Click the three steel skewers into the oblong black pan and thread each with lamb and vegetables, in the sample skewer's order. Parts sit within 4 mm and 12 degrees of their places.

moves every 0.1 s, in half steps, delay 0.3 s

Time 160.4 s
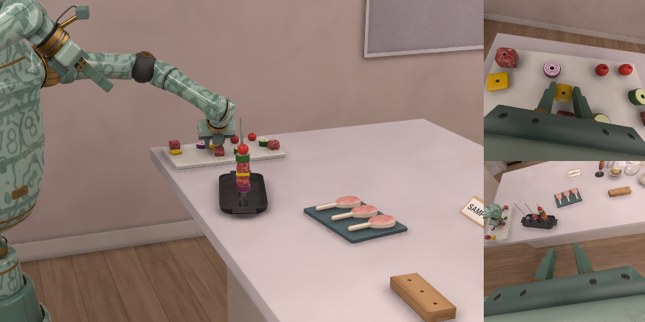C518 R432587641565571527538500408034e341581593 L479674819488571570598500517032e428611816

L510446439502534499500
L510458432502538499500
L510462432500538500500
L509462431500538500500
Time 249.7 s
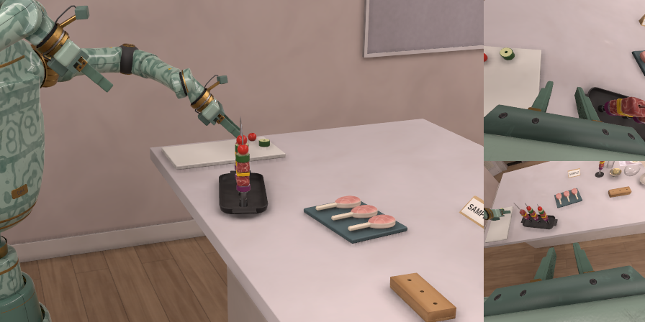C518 R432587641565571527538500408034e341581593 L500656784570571508511500401043e414607832

L546522604499492498500
L545524603499494498500
L544528601500494500500
L538530588
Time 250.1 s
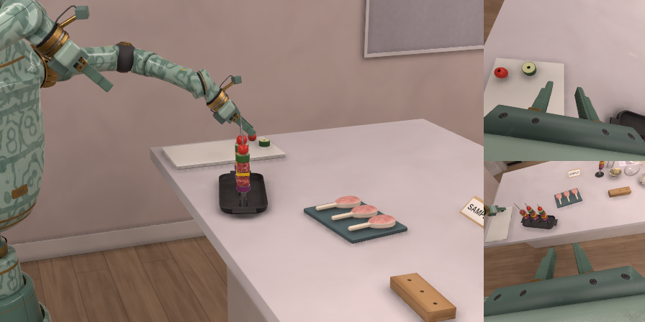C518 R432587641566571527538500408034e341581593 L510661806569571511516500401043e411606835

L531530565
L518520542
L508508518
hold
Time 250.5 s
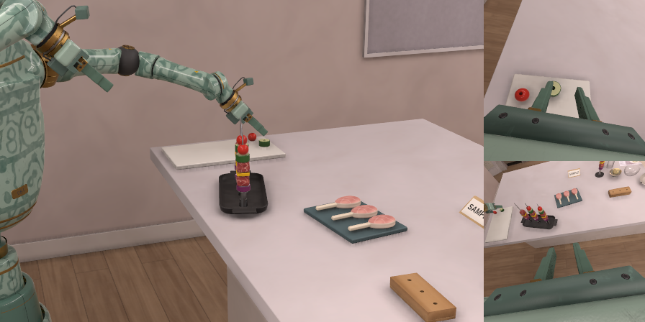C518 R432587641565571527538500408034e341581593 L519667827569571513519500402043e412609833

hold
hold
L499500498
L499500498
L499502498
